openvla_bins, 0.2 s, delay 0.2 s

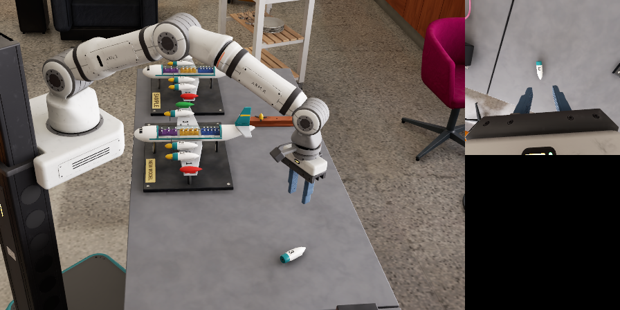R 168 96 1425, -5 83 56, -60 -47 65, 40. Base. Camera 1073, 5 -83 -55

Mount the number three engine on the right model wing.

128 161 149 128 128 128 94 128 128 128
